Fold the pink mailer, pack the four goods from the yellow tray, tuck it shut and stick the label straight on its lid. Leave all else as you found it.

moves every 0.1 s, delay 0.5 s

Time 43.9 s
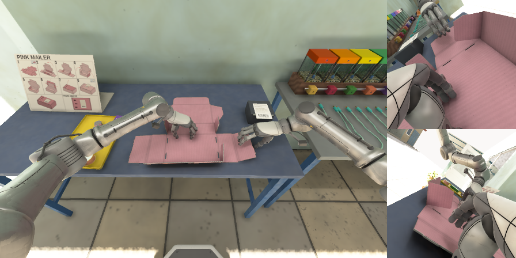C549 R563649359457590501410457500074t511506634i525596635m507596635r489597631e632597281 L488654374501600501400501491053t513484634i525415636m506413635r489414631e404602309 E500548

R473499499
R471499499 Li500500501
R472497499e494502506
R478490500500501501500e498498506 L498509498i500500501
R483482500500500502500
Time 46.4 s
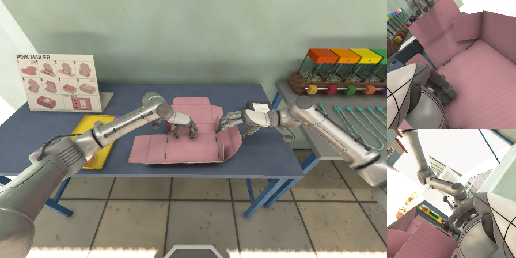C549 R541626357436577504423436504072t512508634i525596635m507596635r489597631e630600281 L488653374501600501400501491053t513484634i525415635m506414635r489414631e404602309 E500548

R499493489496515488500 Lm500500501
R490498490495515490500 Lt500500501
R480501490495516492500e498505503
R474504491495517493500e491530505
R473506492495518494500e483545509
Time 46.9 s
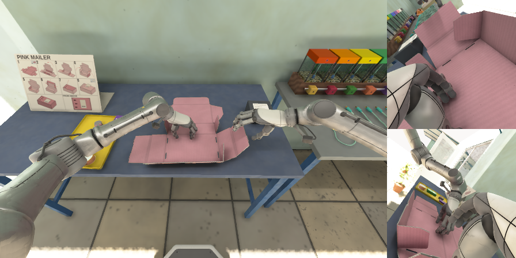C549 R552621351457590512414455525075t511505634i525596635m507596635r489597631e644581272 L488654374500600501400501491053t513484634i525414635m506414635r489414631e404602310 E500548

R473505494495518494500e478548513
R474506494495518493500 Li501498501
R474506494495518493500
R473506493494518493500
R473506493494517493500
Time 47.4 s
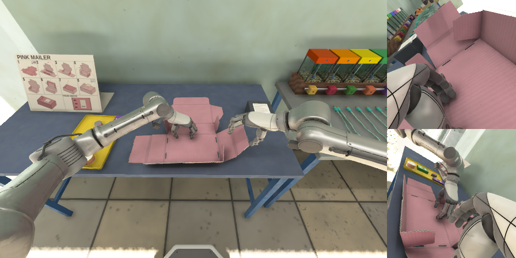C549 R545621346476596512420474553075t511505634i525596635m507596635r489597631e646575272 L488654374500600501400500491053t513484634i525414635m506414635r489414631e404602310 E500548

R474508494494517493500 Lt500501500
R474510494494517494500 Li500498500
R473515494494517495500
R474520494493516496500
R478526496494513497500 Lm500499500
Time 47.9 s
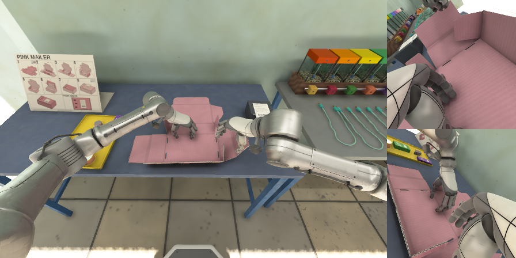C549 R532624342491599507440489579075t511505634i525596635m507596635r489597631e632597281 L488653374500600501400500491053t513483634i525414636m507414635r489414631e404602310 E500548

R485531499496509497500
R492532505498504498500
R497529511 Lt500502500i500499500
R500524517
R500519519e500499500
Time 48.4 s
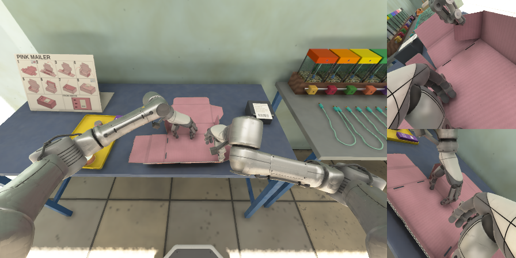C549 R519632338500600496466503594075t511505634i525596635m507596635r489597631e610610294 L489653374500600501400500491053t513484634i525414635m506414635r489414631e405602310 E500548

R500515516t500501500e500499501
R500513510e500501499
R500513504t500502500e500503497 Li500500501
R500511501 Lt500502501
R500509500
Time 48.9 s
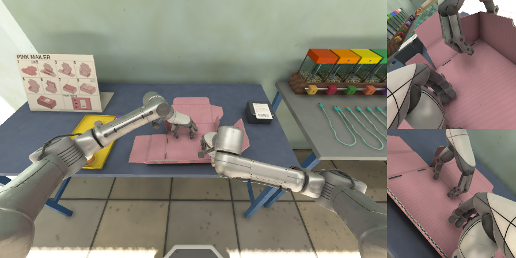C549 R516647344502600493472507596076t511504634i525596635m507596635r489597631e603617293 L489653374500600501400500491053t513484634i525414635m506414635r489414631e405602310 E500548

R500509500
R500509500m500501501 Lm500501500
Rm500502501 Lt500503500
R501509500i501502501
Li501499500
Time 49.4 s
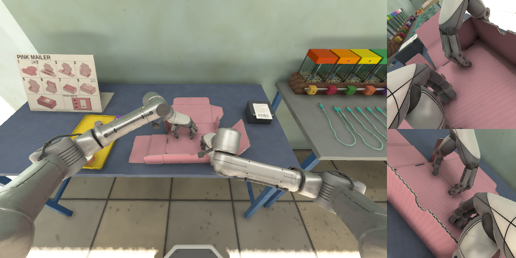C549 R516653347502600494471506596074t511505634i525596635m506596635r489597631e603617292 L489654374501600501400501491053t513484634i525414636m506414635r489414631e405602310 E500548

Ri501503500m500503501 L498508498
Ri501504500m500504501 L496499498
L494488496500498500500
Rt500502500i501505500m500505501 L491478493501493498500t500501500
L489475489502488497500t500499500i500501500
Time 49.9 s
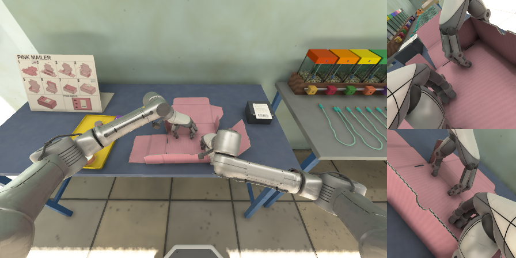C549 R516653348501600497471504596073t511505634i524595635m506595635r489597631e603618292 L489654374501600501400501491053t513484634i525414636m506415635r489414631e405602310 E500548

Ri501506500m501506501 L487478485502484495500t500498500i499501500
Ri501506500 L487481484502482494500
Ri501506500m500507502 L486483483502481495500
Ri501507500 L486483483502481495500
L486483483502481495500
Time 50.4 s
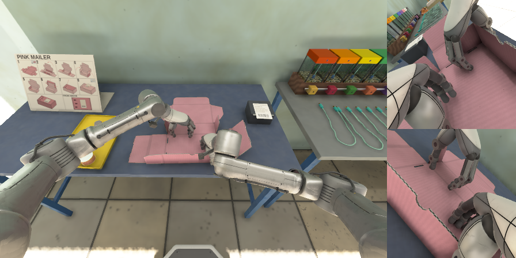C549 R516653348501600497471503596072t511506634i525594635m506594635r489597631e603618291 L486648372502600502401502484056t513486634i526413636m506415635r489414631e401601308 E500548

Rt500500501i501507500m500508502 L486484482502481495500
Ri501507500 L485484482502481495500
L484484482503481495500
Rt500501500m501509502 L480487480503481495500
Rt500503500i500501500m500501501r500497500 L476491477504482495500
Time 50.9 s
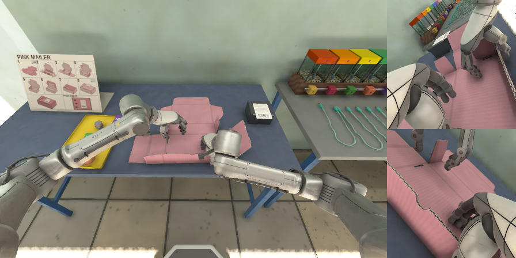C549 R516653348501600497471503596072t511506634i525595636m506595635r489597631e603618291 L479638363509599508413512453054t513484634i525414636m506415635r489414631e388606295 E500548

Rt500510500i499495500m500497500r500495500 L472495475505482496500
Rt501517500i499490500m500495500 L473498474505483496500
Rt500515500i499492500 L482505473505484497500
Rt499507500i499495500m500497500 L492512473504486498500
Rt499503500i500497500m500499500 L498520481503491499500
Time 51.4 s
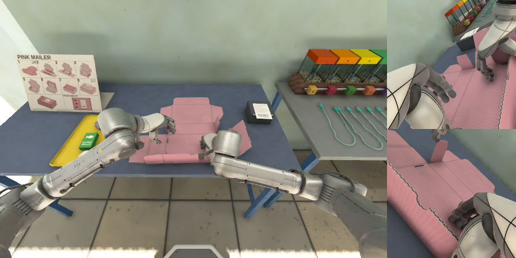C549 R516653348501600497471503596075t511505634i525598636m506595635r489597631e603618291 L470629354515597518436523427054t513484634i525414636m506415635r489414631e382616278 E500548

Rt499500500i500498500 L500525492502495500500
Rt499498500i500499501m500500501 L499524503500500501500
Rt499498500 L499520511498504501500
Rt499498500i500500501 L500513521495510502500
Rt499498500i500501500m500501500 L503506528492514502500
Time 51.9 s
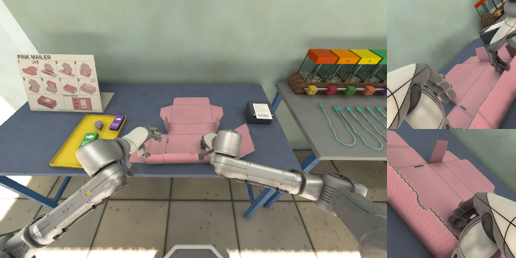C549 R516653348501600497471503596069t512510634i525597635m506593635r489592631e604618291 L461631340514594530460534415054t513484634i525414636m506415635r489414631e384628252 E500548

L508502530490516502500
L514501529490516502500
L520501524490516502500
Rt500501500 L524501519489516501500t500498500
Rt500502500 L527502513489516501500
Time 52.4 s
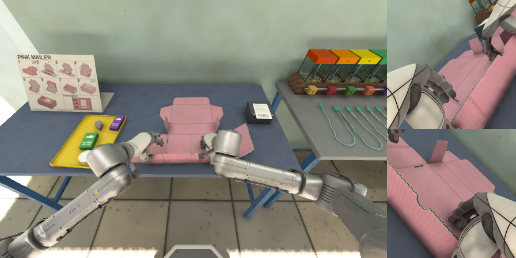C549 R516653348501600497471503596073t511506634i525597636m506593635r489592631e604618292 L460641346514596526453530417054t513485634i525414636m506415635r489414631e384628250 E500548

Rt500502500 L528502507489515502500t500497500
Rt500501500 L529502501489515502500
L529503495489515502500
Rt500499500 L528503489490515503500
L526503485490515503500t501497499
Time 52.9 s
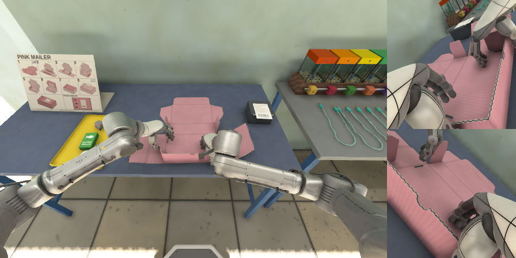C549 R516653348501600497471503596074t511505634i525597636m506593635r489592631e604618291 L470643357515599503430513430055t513486634i525414636m506415635r489414631e380613278 E500548

L523502482491515503500
L518502482492513502500
L511501488495508501500
L503500495
L495498503501502499500t500500501
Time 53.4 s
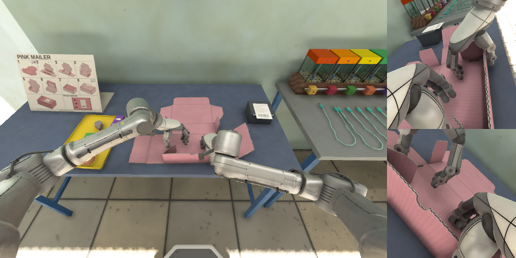C549 R516653348501600497471503596074t511505634i525597635m506593635r489592631e604618291 L484645354508598480413497452054t513484634i525414636m506415635r489414631e389605297 E500548

L487496508503502498500
L476492513504504496500t500501501
L467489515505506494500t500499500i500502500m500502500r500502500
L466484513504507493500t501495500i500505500m500505500r500505500
L470479511502507494500i500505500m500505500
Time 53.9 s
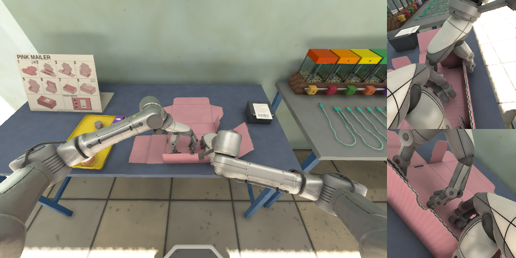C549 R516653348501600497471503596075t511504634i525597635m506593635r489592631e603618291 L490645347501595470406491467051t513482633i525414636m506415635r489414631e395602304 E500548

L480475517500507497500t501495500i500506500m500505500r500505500
L489474526498508500500t501496500i500506500m500505500r500505500
L494483536496508501500t500496499i500504499m500501499
L495493543496507501500t501486497i500509498m500504499
L494498546496507502500t500499500i500501500m500501500
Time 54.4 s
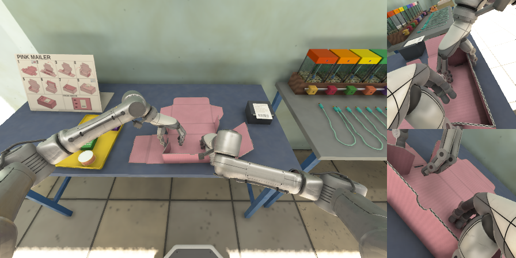C549 R516653348501600497471503596075t511504634i525597635m506593635r489592631e604618291 L476639354508597477403502476046t514480634i525417636m506418635r489417631e387598301 E500548

L493499545496507502500t500495499i500504499m500502500
L495499538497506502500t499506502i500496501m500500501
L496500528498504502500t499504501
L498500514
L499500504500501501500
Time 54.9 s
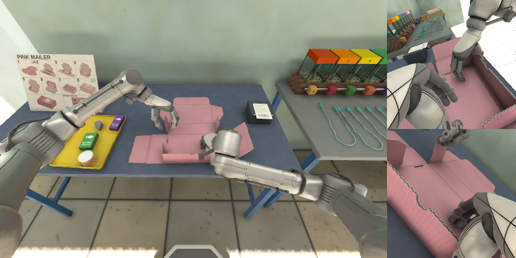C549 R516653348501600497471503596075t511504634i525597635m506593635r489592631e604618291 L470631371506596471401503489028t515469633i525427635m506423635r489423631e394589311 E500548

Ri500502500
hold
hold
hold
L500501500
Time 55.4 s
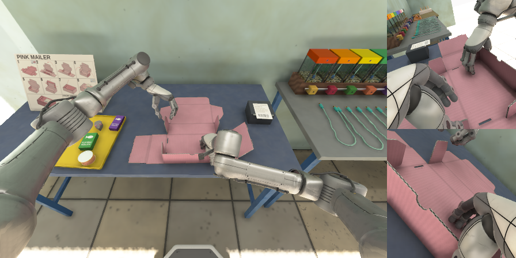C549 R516653348500600497471503596075t511504634i525597635m506593635r489592631e603618291 L467631385502594466400501497034t514474634i525424636m506424636r489423631e412580324 E500548

L500501501
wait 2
Rt500499500
hold
L500503499t501496500i500504500m500504500r500503500
Rt500502500i500501500 L500507499t501494500i500505500m500506500r500507500
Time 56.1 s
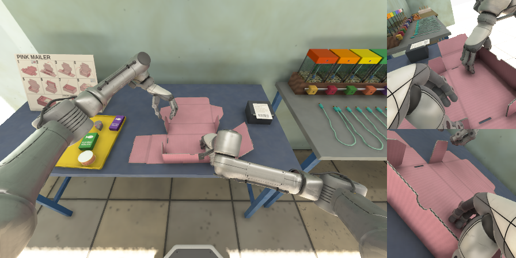C549 R516653348501600497471503596075t511504634i525597635m506594635r489592631e604618291 L467631386501594466400500498034t514474634i525424636m506424636r489423631e413580324 E500548

Rt500504500i500499500 L499512499i500506500r500505500
L498515500t501495500i500506500m500506500r500505500
Rt500504501i500498501m500499501r500498500 L498517500t501496500i500505500r500505500
L499517500t500499499i500502499m500501499
Rt500501500i500499500 L499514499t500494498i500504499m500502499r500507500
L499509499t500498500i500503500m500504500r500502500
Rt500502500 L500504499r500504500
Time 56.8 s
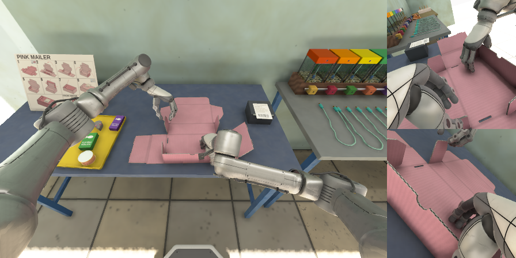C549 R516653348501600497471503596075t511504634i525597635m506593634r489592631e603618291 L467634386501594466400500498024t515469634i525429636m506429636r489428631e414581324 E500548

L500501498t500499501i500503500m500504500r500505500
R501508498t500501500 Lt500497501i500505500m500505500
Lt501496500m500505500r500505500
Lt501495500i500504500m500505500r500505500
Ri500500501 Lt501495500i500505500m500505500
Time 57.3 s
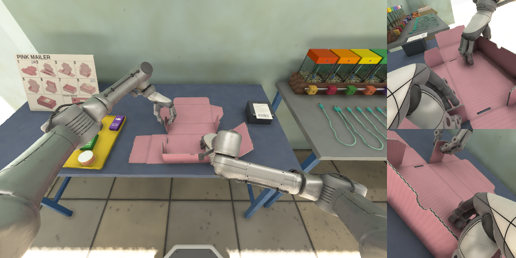C549 R516653348501600497471503596073t511506634i525597635m506593635r489590631e603618291 L466641386501594466400500498013t516463633i525435635m506434635r489436631e416584323 E500548

Lt500499500i500505500r500501500
Lt501494498i500502499m500501499r500502499
Rt500500501 Lt501487495i499504497m500502498r500503499
Lt502482493i498505496m500503497r500503499
Lt501484494i498506497r500504498
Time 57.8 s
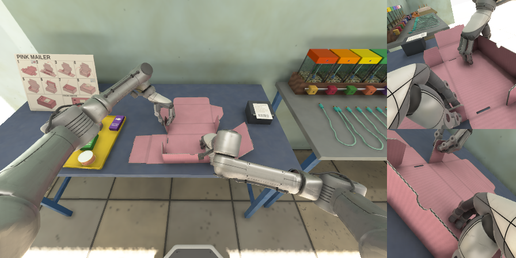C549 R516653348501600497471503596073t511505634i525597635m506593634r489590631e603618291 L466642385501594466400500498003t517460634i525440635m506441635r489442632e416584323 E500548

Rt500501500 Lt501484494i499508497m499506497
Rt500506500i500497500m500498500 Lt501485495
Rt501511500i500495500m500497500 L500499498502499500500t501485495
Rt500512500i499494500 L501498496506499500500t501484494i498507497m500505498
Rt500507500i500496501 L501498493511500500500t501484494i498506498
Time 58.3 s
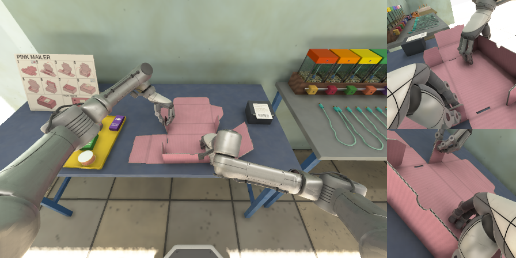C549 R516653348501600497471503596075t511504634i525597635m506593635r489590631e603618291 L466642385501594466400500498000t517458634i524443634m507442635r489443632e416584323 E500548

Rt500502500i500497501m500498501 L502497490515500500500t501484494
Rt499500500i500498501m500499501 L502497488518500501500t501484494e464510479
L502498487519500500500t501484494
Rt499499500i500499500 L502499486518500500500t501484494
L502500485518500500500t501484494
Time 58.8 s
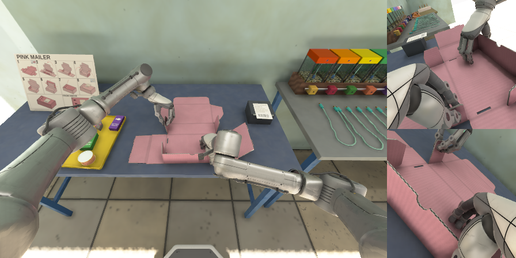C549 R516653348501600497471503596070t512509634i525597635m506593635r489590631e603618290 L467642385501595470400500497000t517458634i525444634m506443635r489443632e413586321 E500548

Rt500499500m500501500 L501501485518500500500t500484494
L500502485518500500500t500484494
Ri500501500 L500504486518500500500t500484494
L501505486519500500500t500484494
Rt500499500 L501506486519500500500t500484494
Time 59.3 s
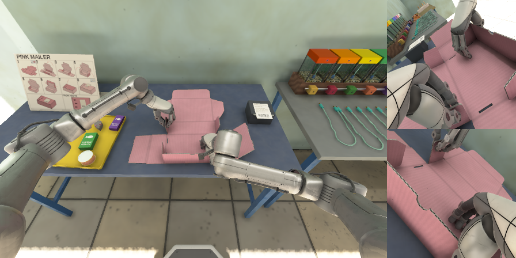C549 R516653348501600497471503596070t512508634i525596636m506592635r489590631e604618291 L468641381500600501400500498000t517458634i524444635m506443635r489443631e395591310 E500548

L501508486518500500500t500484494
L501509486518500500500t500485494
L500511486518500500500t500485494
L500513486516500501500t500485494
L500516486512500501500t500485495
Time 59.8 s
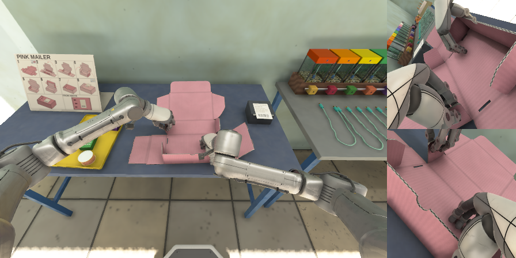C549 R516653348501600497471503596072t511506634i525597635m506592634r489590631e604618291 L468641376499594534400500498000t517458634i524444635m506443635r489444631e384599297 E500548

L500519488507500500500t500484495r500502499
L500521490t500484494
L500520493t499484494
L499518495t499484494
L499514498t499485494
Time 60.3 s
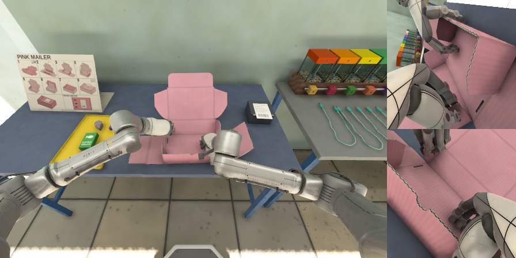C549 R516653348501600497471503596074t511505634i525597635m506593634r489590631e604618291 L468643371499578562400500498000t517458634i524444635m506444635r489444631e381611282 E500548

Lt499485494
L499506501t499485494
Lt499485495
Lt499485495
Lt499485495
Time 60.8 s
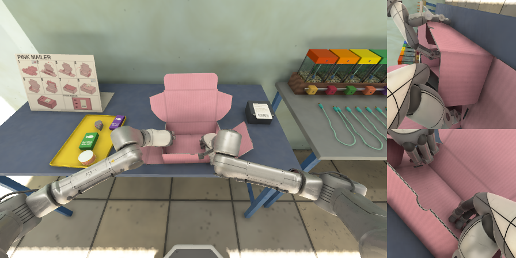C549 R516653348501600497471503596074t511505634i525597635m506593634r489590631e603618292 L468650366499574568400501498000t517458634i524444635m506444635r489444631e382618274 E500548

L499505501501499501500t498487496i500505498
L499506500504499501500t498489496i500504498m500503499
L499507499506500500500t498490497r500501499
L499507499507500500500t498491497i499503499
L499507498507499500500t497492497m500503499
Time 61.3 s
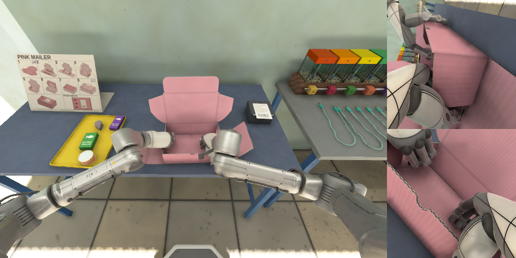C549 R516653348501600497471503596074t511505634i525597635m506593634r489590631e603618292 L468651366499574568400501498000t517458634i524444635m506444635r489444631e382618273 E500548

L500506498507499501500t497492497r500501500
L500505499506500501500t497492498i500503499
L499506499t497492497i500502499
Lt497492497
Lt497492497
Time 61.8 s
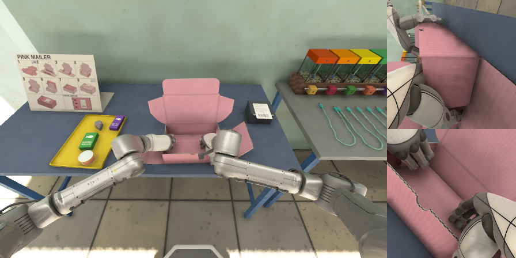C549 R516653348501600497471503596074t511505634i525597635m506592634r489590631e603618292 L468652365499567574400501498000t517458634i524443635m506443635r489443631e383622268 E500548

Lt497492498
R501506498 Lt498488496i499505499m500504498r500502499
R501501497 Lt498484495i499506498
R501490496 Lt498484494i499507497m499505497
R501473495t500501500i500498500m500502500r500507500 Lt498484494m499506497
R501458494t500506500i500496500m500497500r500501500 Lt498484494
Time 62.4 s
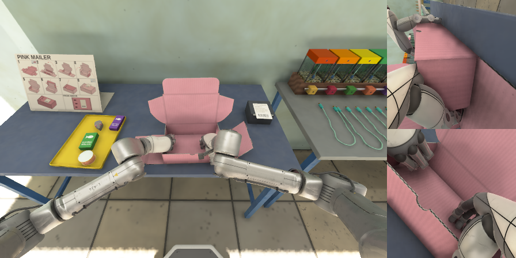C549 R516653348501600497471503596074t511505634i525597635m506592634r489590631e603618292 L468652365498563577400500498000t517459634i525443635m507443635r489443631e385624265 E500548

R501453494500499500500t501512500i499493500m500495500r500499500e501481518 Lt498485494
R501462496500498500500t500503500i500497500m500497500 Lt498485494
R501481498500498500500t500502500i500496500m500499500 Lt498485494
Lt498484494
R500499499 Lt498484495
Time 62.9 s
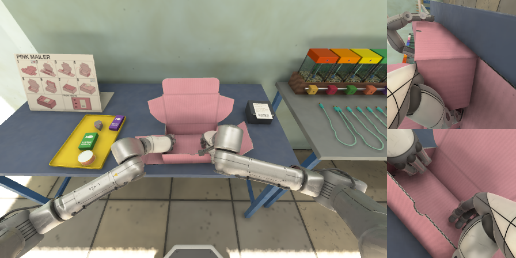C549 R516646346502600494471506596074t511505634i525597635m506594635r489594631e603616293 L469652364498564577400500498000t517458634i525443635m506443635r489443631e384624264 E500548

Lt497484495
L500499499500500500500t497484494
Lt497484494
Lt497484494
Lt497485494
Lt497485494
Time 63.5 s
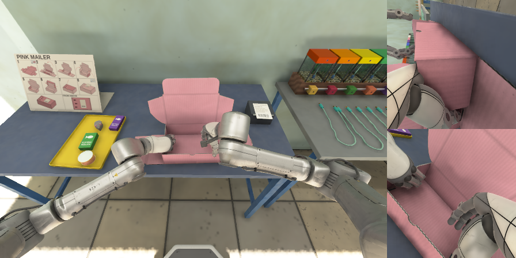C549 R517634345502600495469506595062t512512634i525590635m506590635r489591631e604611298 L468652364498564577400500498000t517458634i525443635m506444635r489443631e384624264 E500548

R502498499501498500500 L499503499t497485494
R506491500503493500500 L498506499502500500500t497485495
R510485501506488500500 L497509499503499501500t497485495
R512484503508485501500 L498509499503499501500t497485494
R512486504508483501500 Lt502483494i498508497m500505498
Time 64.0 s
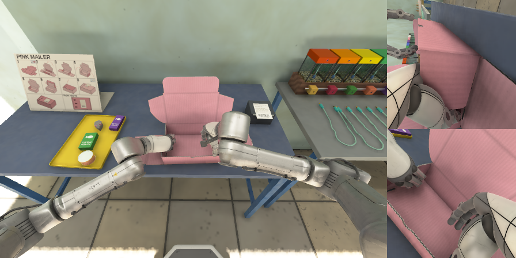C549 R517634344502600495469506595062t512512634i525590635m506590635r489591631e604611298 L469651364498564577400500498000t517458634i525443635m506443635r489443631e384624265 E500548

R512487504508483501500 Lt502483494
R512487504508483501500 Lt502484494
R512487504508482501500 Lt502484494
R513487505508482501500 Lt502484494
R513487505507483501500 Lt502484494
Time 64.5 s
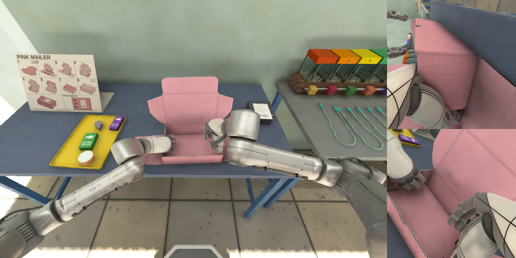C549 R520629346502600503455498589062t512512634i525590635m506590635r489591631e611606297 L468652364498563578400500497000t517458634i525443635m506444635r489443631e385624264 E500548

R513488505508483501500 Lt502484494
R515491506508483502500 Lt502484494
R519496508508483503500 Lt502484494
R523501511508484504500 Lt502484494
R525504513509484506500 Lt502484494
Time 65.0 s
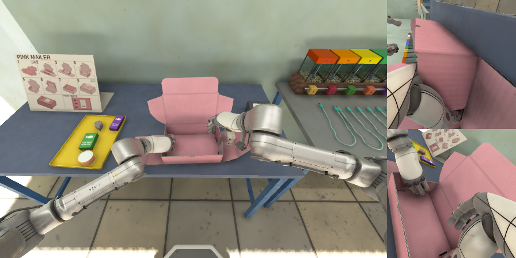C549 R526622349497598518429485569062t512512634i525590635m506590635r489591631e625596291 L468652364498564577400500497000t517458634i524443635m507443635r489444631e384624265 E500548

R526506514509484507500 Lt502484494
R525505514508484506500 Lt502484494
R522504513507487505500 Lt502484494
R518502512506491504500 Lt502484494
R516502510506491503500e500506498 Lt502484494
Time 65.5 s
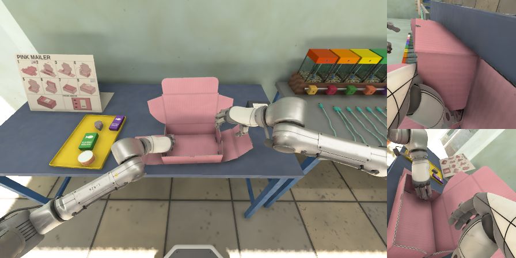C549 R535619354486594530412474540062t512512634i525590635m506590635r489591631e638583283 L468652364498564577400500497000t517458634i524443635m507443635r489444631e384624265 E500548

R517503510507488504500 Lt502484494
R520504512508485505500 Lt502484494
R522504514508483506500 Lt502484494
R522504514508483506500 Lt502484494
R518503512507486506500 Lt502484494
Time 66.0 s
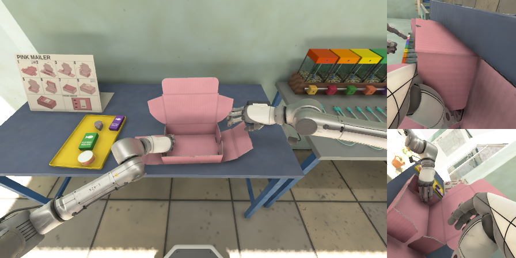C549 R547621361468587537409461513062t512512634i525590635m506590635r489591631e645562281 L468652364498564577400500497000t517458634i524443635m507443635r489444631e384624265 E500548

R513503509506489504500 Lt502484494
R506502504 Lt502484494
R501501501501498500500 Lt501484494
Lt501484494
Lt502484494
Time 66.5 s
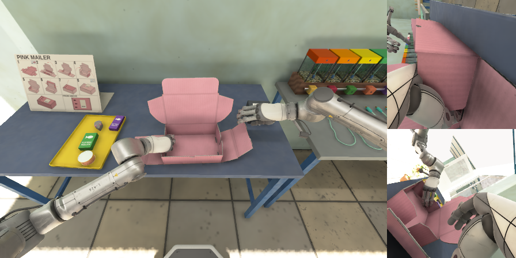C549 R558622368450577539414452483062t512512634i525590635m506590635r489591631e641581279 L468652364497564577400499497000t517458634i524443635m507443635r489443631e384624265 E500548

R498499499 Lt502484494
R496498496500502496500 Lt502484494
R493498493499504493500 Lt501484494
R489497489499506488500e512473497 Lt501484494
R485496486499507485500 Lt502484494
